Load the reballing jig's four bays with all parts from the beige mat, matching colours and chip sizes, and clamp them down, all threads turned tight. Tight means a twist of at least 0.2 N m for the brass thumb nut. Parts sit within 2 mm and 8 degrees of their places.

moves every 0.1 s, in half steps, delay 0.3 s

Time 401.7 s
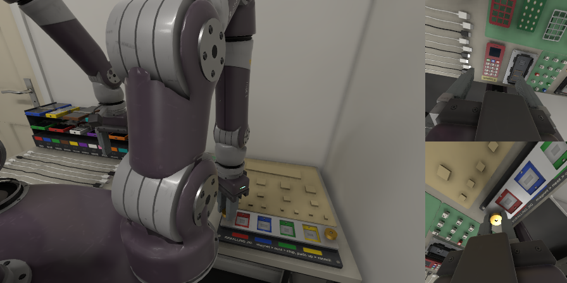C526 R511601349500600500549500413024e504476334 L433576382500600501598500479094e409467342

R501500499499614499500 Le502496504
R501500499500614500500e500502500
R501500499500612500500 Le502498504
R501500499499592499500e497502497
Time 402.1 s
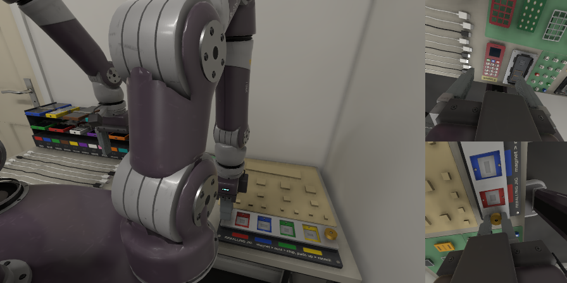C526 R511601349500600501469501405024e504476334 L433576382500600501598500479094e409467342

R501500499499562499510 Le501498501
R501500499500512500509e497502497
R501500499500464500500 Le502496504
R500498497500424500500e496500496
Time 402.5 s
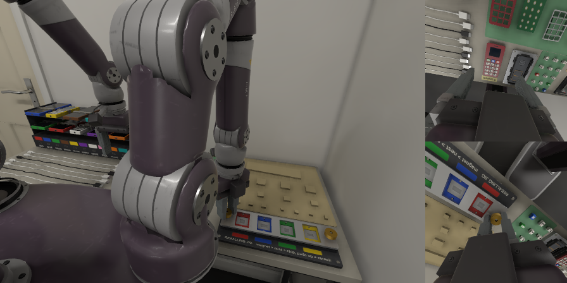C526 R511601349500600500414500450024e505476335 L433576382500600501598500479094e409467342

R499496499500398500500
R499498499500388500500
R499498499500386500500
R499500499500386500500
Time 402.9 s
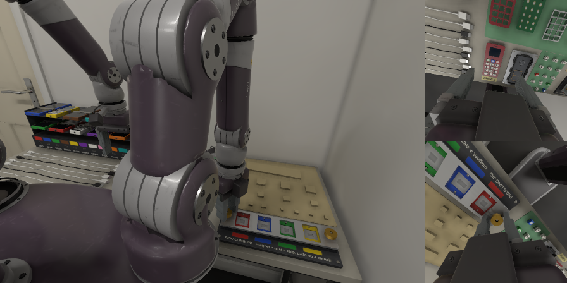C526 R512601349500600500434500425033e505476334 L434576382500600501598500479094e409467342

R499498499501386501500
R499498499501386501500
R500498497500386500500
R500500497500384500500
